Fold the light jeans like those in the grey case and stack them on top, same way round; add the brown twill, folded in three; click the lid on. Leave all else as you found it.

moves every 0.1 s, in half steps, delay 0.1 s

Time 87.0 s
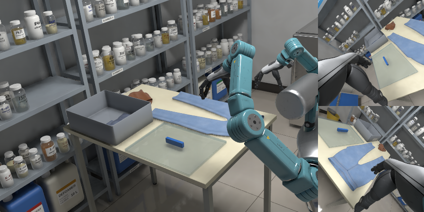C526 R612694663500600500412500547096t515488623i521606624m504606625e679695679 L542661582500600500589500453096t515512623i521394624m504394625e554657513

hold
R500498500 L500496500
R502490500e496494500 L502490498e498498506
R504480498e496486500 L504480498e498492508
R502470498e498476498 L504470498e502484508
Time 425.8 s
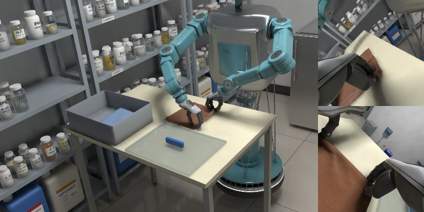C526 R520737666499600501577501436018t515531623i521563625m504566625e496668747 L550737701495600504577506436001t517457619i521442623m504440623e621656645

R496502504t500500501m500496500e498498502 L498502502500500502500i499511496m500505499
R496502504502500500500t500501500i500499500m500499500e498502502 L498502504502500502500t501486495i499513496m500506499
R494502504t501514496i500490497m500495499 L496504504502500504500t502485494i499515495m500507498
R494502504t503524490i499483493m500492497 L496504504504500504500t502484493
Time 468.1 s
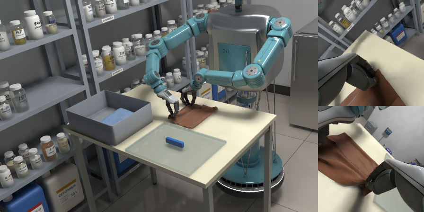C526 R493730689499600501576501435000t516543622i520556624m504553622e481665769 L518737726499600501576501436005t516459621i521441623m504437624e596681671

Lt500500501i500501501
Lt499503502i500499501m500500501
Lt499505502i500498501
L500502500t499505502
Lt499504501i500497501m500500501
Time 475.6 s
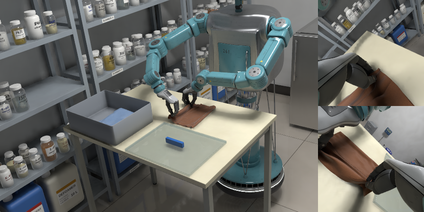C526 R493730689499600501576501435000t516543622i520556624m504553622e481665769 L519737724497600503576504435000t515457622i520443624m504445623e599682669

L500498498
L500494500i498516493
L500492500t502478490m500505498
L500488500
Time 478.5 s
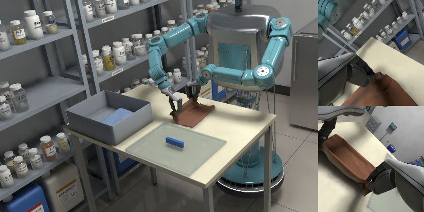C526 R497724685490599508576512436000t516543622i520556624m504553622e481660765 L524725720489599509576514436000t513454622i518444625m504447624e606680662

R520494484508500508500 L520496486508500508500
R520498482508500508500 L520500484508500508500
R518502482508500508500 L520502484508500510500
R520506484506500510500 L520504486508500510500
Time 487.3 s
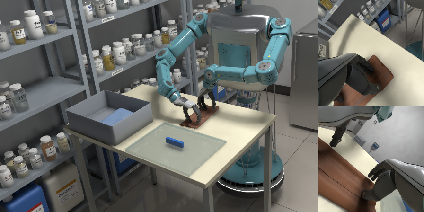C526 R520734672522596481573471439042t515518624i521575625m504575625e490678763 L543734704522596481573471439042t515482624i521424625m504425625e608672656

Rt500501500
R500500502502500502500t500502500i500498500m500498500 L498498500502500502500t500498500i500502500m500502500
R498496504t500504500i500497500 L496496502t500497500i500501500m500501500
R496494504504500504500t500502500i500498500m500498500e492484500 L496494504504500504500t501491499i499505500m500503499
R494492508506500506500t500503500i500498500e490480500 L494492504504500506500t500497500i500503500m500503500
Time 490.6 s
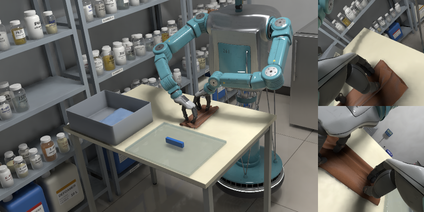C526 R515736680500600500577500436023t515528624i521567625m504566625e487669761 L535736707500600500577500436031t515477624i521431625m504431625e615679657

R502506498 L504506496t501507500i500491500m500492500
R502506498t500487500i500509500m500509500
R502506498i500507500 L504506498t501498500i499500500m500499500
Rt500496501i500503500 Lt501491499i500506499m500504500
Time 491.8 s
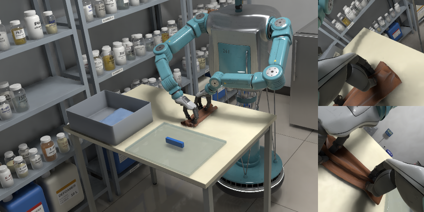C526 R516737679500600500577500436008t517540620i521561623m504566624e487669760 L536737706500600500576500436013t516464622i521437623m504435624e616679656

Rt499495502i500501501m500499501 Lt500505502i500497502
Rt499496501i500502501m500500501
Rt499496501 L500504498t500503501
Rm500500501 Lm500500501
Rt500497501i500502501
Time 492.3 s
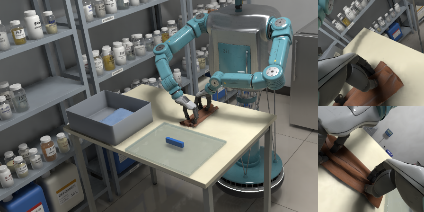C526 R516737679500600500577500436016t516533623i521563625m504566625e487669760 L536736706500600500576500436018t516468623i521436625m504435625e616679656

hold
R500504500t500496501i500503501m500501501 Lt500503501i500497501m500499501
R500502498 L502504496498500498500t500504501m500498500
R502502498t499491501i500507501m500505501 L504504496t500508501i500493500m500494500
R504502498t499490501i500509501m500508501 L504504496t500510500i500491500m500491500
R504504496i500507500m500506500 L504504496t500507500i501494500m500494500
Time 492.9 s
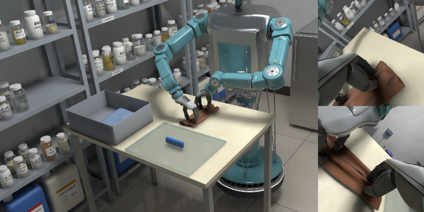C526 R516736678500600500577500436024t515528624i521567625m504567625e487669759 L537736706500600499576499436025t515473624i521433625m504432625e617679656

R504504496t500492500i501507500m500507500 L504504496t500507501i501493501m500494501
R504504498500500498500t500493500 L504504496t500508501i501493501m500494501
R504504498t500492500i501507500m500507500 L504504496500500498500t500509500i500491500m499492500
R504504496t500491500i500507500m500507500 L504506496t500509499i500491500m499492500
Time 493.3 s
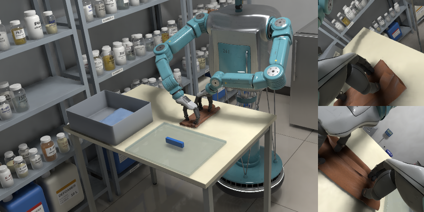C526 R517736678500600500577500436037t515521624i521574625m504573625e488669759 L537736705500600499577499436038t515480625i521427625m504426625e617679655

R504504496t500490500i500507500m500509501 L504506496t500508499i500490500m499491500
R504504498t500488500i500505500m500509501 L504506496t500507500i500491500m500492501
R502504498i500501500m500508500 L504506498t500500501i500493500m500493501
R502504498t500487499i500503500m500508500 L504506498t500503500i500489499m500490500
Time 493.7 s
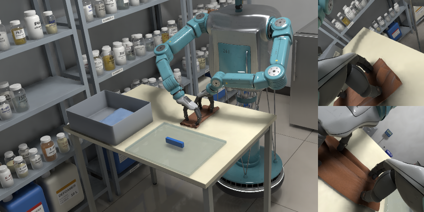C526 R518736677501600500577499436053t515513624i522581625m504582625e488670758 L538736705500600499577499436057t515489624i521418625m504418625e618679655

R502504498t500487499i499505500m500508499 L504506496t500503500i500489499m500490500
R502504498t500488499m500503500 L504506498m500491500
Rt500493499i500505500
Rt500500501i500499500 Li500500501m500497500
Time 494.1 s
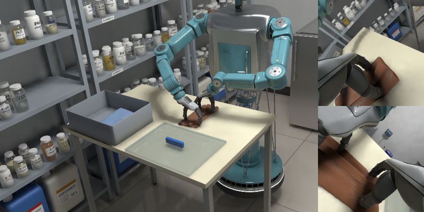C526 R519737677501600500577500436072t515501623i521585625m504590625e489670757 L539736704500600499577499436070t515492624i521407624m504409624e619679655

Rt500512501i500493500m500498500 Lt500497500i500502501m500498501
Rt501522501i500487499m500495500 Lt500493500i500507501m500502501
Rt501527499i500485499m500493500 Lt501488500i500511501m500505501
Ri500489499m500492500 Lt501487499i500512500m500506500
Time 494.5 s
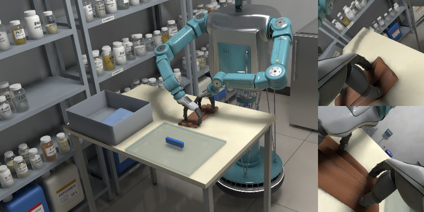C526 R519736677500600500577500436063t515506624i521580625m504588625e489670757 L539736704500600499577500436068t515491624i521407625m504408625e619679655

Rt500511498i500493499m500492499
Rt500503500i500496500m500492500 L502506498t500496500i500506500m500504500
Ri500497500 Li500505500m500504500
Rt499499501 Lt499501500
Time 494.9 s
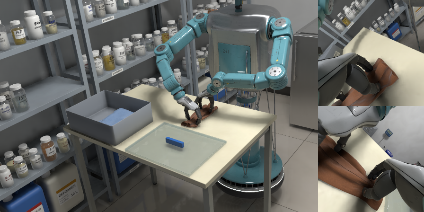C526 R519737677500600500577500436033t516524623i521568624m504577625e489670757 L539736704500600500577500436048t516479624i521417625m504415624e619679655

Rm500497500 Lm500503501
Rt499498500
Ri500500501 Lt500501500i500502500
hold
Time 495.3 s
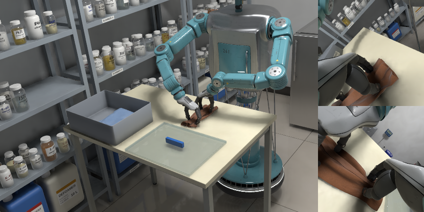C526 R519736677501600500577499436031t516524624i521567624m504574625e489670757 L539736704500600500577500436046t515480624i521419625m504418625e619679655

Rt499498501 Lt500501501i500501500
Rm500499500
Lt500501500
hold
Ri500499500m500499500
hold
R498502500 L502502498
R498496500 L502498498
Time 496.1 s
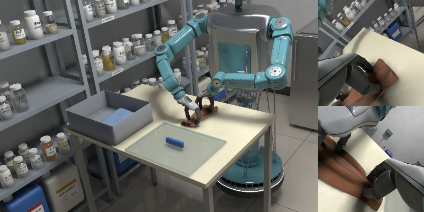C526 R519736677501600500577499436030t516524624i521566625m504572625e489670757 L539736704500600500576500436047t515481624i521419625m504418625e619679655

R498490500 L500492498
R500482500e492484502 L500484500
R500476502m500499500 L498476502t500506500i500499500m500501500
R498474500t500499500i500501500m500501501 L500474504t500509500i500496500m500497500
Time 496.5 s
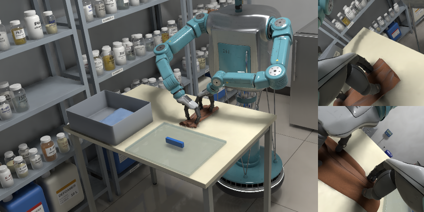C526 R519734677501600500577499436031t515522624i521566625m504572625e487667758 L539734704501600499577499436047t515481624i521420625m504418625e619677654

R494474498t500494500i500508501m500506501 L502474506t500510500i500495500m500496500
R490476498498500498500t500496500i500508500m500504500 L502476510t500503500i500499500m500499500
R488476496t500491500i500513500m500508500 L504476512498500498500
R486478496498500498500t500498500i500505500m500501500 L506478516t500495500i500505500m500505500
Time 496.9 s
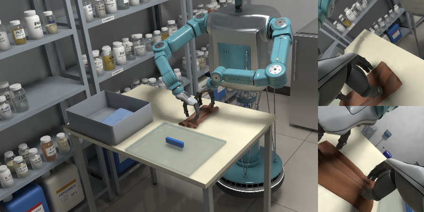C526 R517729676501600499577498436041t515518624i521573626m504576625e486665758 L539728705501600499577498436058t515490624i521417625m504416625e618675653

R482480494498500498500t500498500i500504500m500502500 L506480518498500498500t500496500i500502500m500501500
R480484492496500496500t500505500i500498500m500499500 L506482518498500496500t501489500i500506500m500503500
R480484492t501510499i500494499m500498499 L506484520498500496500t500496500i500504500m500504500
R482486494498500496500t500506500i500494500m500495500 L506486518498500498500t500496500i500505500m500510500e486488500
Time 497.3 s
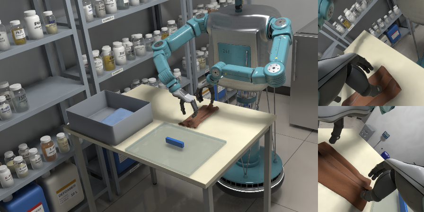C526 R514725675503600497577496436047t515516624i521578626m504578625e486664759 L541725709503600497576496436050t515485624i521420625m504419626e616674653

R484490494t500504500i500495500m500495500 L506490518498500498500t500497500i500505500m500505500
R488494494498500498500t500502500i500496500m500496500 L504494514498500498500i500505500m500505500
R492498496t500499500i500499500 L502498508i500505500m500505500
R496500498t500505499i500496499m500498499 L502498504t500497500i500504500
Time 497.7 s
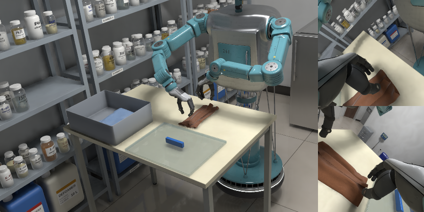C526 R510722673505600496577493436033t515523624i521571625m504573625e486664758 L542722712505600496576494436037t516479624i521428625m504427626e613672653

Rt500501500i500499500m500498500 Lt500499500i501500500m500501500
Rt500503500i500497500m500499500 Lt500493499i500504499m500502499
Rt500508499i500494499m500497500 Lt500499500i500501500m500501500
Rt500499500i501500500m500501500 Lt500498500i500502500m500502500
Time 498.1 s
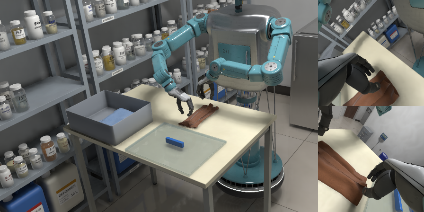C526 R510722673505600496577493436029t515525624i521569625m504571625e486664758 L542722713505600496576494436032t516477624i521430625m504430625e613672653

Ri500502500m500499500 Lt499501501i500499501m500500501
Ri500504501 Lm500499500
R500502498 L502502498m500499500
R502506494502500502500
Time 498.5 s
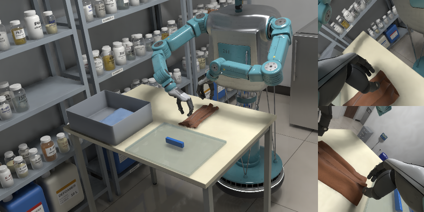C526 R510722673505600496577493436029t515525624i521569625m504570625e486664758 L542722713505600496576494436030t515476624i521431626m504431626e613672653

R506508490i500499500m500499500 L504504496502500502500
R508510488502500502500t500503500i500497499 L506506496
R508514488502500504500t500501501i500499500 L506510494502500502500
R508518488502500504500t500503500i500498500 L506512494504500504500
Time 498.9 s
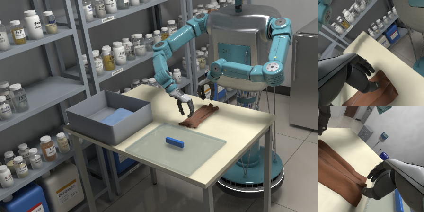C526 R511724672504600497577495436029t515525624i521568625m504569625e487665756 L543723712504600497576495436030t515476625i521431626m504431626e615673653

R508520488504500504500t500499500i500501500 L508516494504500504500
R506524490504500504500 L508520496504500504500
R504524494502500504500i500501500 L504524496502500504500
R502524498502500504500 L502526496502500504500
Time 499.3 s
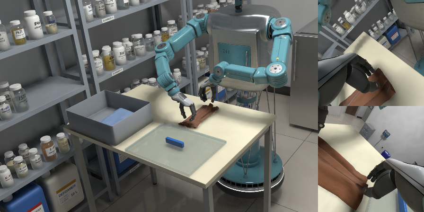C526 R513728669501600499577499436027t515526624i521568625m504569625e490666752 L544726711501600499577499436030t515476625i521431626m504431626e619675653

R502522500 L502524498
R502518500502500502500 L502520500502500502500
R500514500 L500516500
R500510500 L500512500
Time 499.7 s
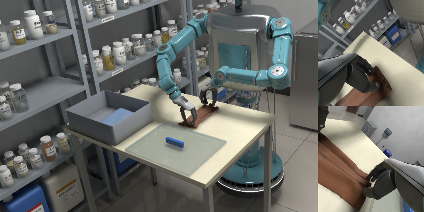C526 R513733669499600501577501436028t515525624i521568625m504569625e492668751 L544731711499600500577501436030t515476625i521431626m504431626e621678653

R500506500 L500508500
L500504500
L500502500502500500500
L500500500
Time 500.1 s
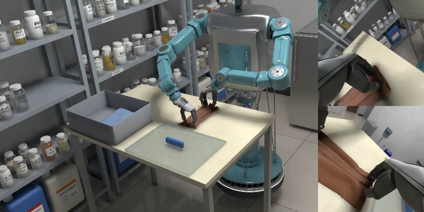C526 R513734669499600501577501436028t515525624i521568625m504569625e493668750 L544733711499600501576501436030t515476625i521431626m504431626e622679654

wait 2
Rt500502500i500499500
Rt500506499i500496499m500499500
Rt500501500i500499500m500501500 L500500498t500499500i500502500m500502500
R500502498t500504499i500497499m500499500 L502500498
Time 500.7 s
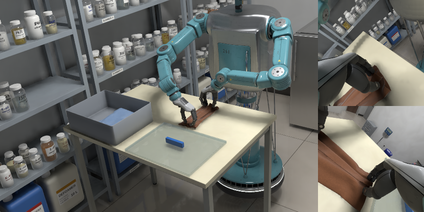C526 R513734669499600501577501436026t515527624i521567625m504569625e493668750 L544733711499600502576502436030t515476625i521431626m504431626e622679654

R502502498t500500501i500500501 L502500498t500498500m500501500
R504500498t500501500i500499500m500499500 L502500498t501493499i500505499m500502499
R504500498t501508498i500495499m500497499 L502500498t500497500i500504500m500503500
Rt500502500i500497500m500496500 L504500498t500496499i500504499m500502499
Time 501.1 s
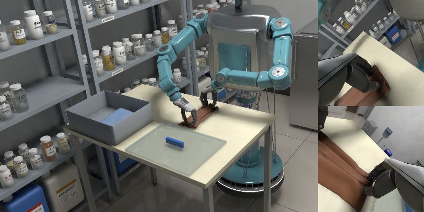C526 R513734669499600501577501436023t515529624i521566625m504568625e493668750 L545733710499600501577502436025t515473625i521433626m504432625e622679654

R502500496t500502501i500497501m500496501 L504500498t501490497i500507498m500504499
R502500496t499500501i500498501m500497501e500492494 L504500498t500497500i500503500m500504500
R504500496t499502500i500496500m500496500 L504498496i500503501
Rt500503500m500495500 Lt499501502m500503501
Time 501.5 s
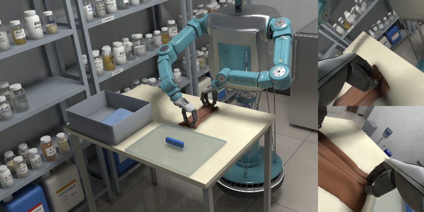C526 R514734668499600501577501436015t515532624i521561626m504563625e493667749 L546733710499600502577502436012t516466623i521440625m504437625e624679653

R504498498t501507498i500495498m500498499 L502498498t499498501i500504500m500504500
Rt500501500i500498500m500499500 L504498498t500496500i500503500m500505500
R502496498t500503500i500497500m500495500 L504498496t500495500i500504500m500505500
R502496496m500496501 L502498496t501492497i500505498m500502499
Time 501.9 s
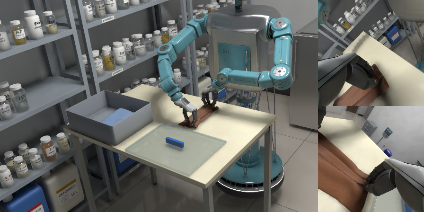C526 R515734668499600501577501436007t516537623i521557625m504560625e493667749 L546732709499600502576502436007t515465625i521443626m504442625e624678653

Ri500496500m500495500 L502498498t502483494i499512496m500505498
R502498498t500503500i500496500m500495500 L502498498t503475488i499517492m501508496
Rt500503501m500495500 Lt503474488i499518492m501508496
Rt500503500i500496500m500495500
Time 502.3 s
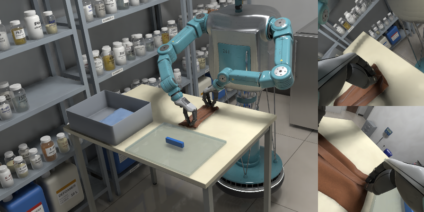C526 R515733667499600501577501436001t515538624i521554625m504555625e493667748 L547732709499600502576502436000t516458623i521446625m504447623e625678652

Rt500504500i500495500m500495500 Lm500504498
Rt500506499i500495499m500495499
Ri500495499
Rt500507499m500497499 Lm500505498
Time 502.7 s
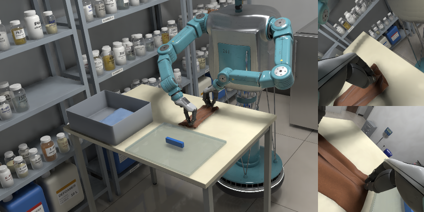C526 R515733667499600501577501436000t515540625i521550625m504549626e493667748 L547732708499600502576502436000t513457622i517445625m504448623e625678652

Rt500507499i500497499 Li503520491
Rt500508499i499498499m500498499 Lt506476488
Rt501516494i498490496m501493497
Rt503527487i497482492m501489494
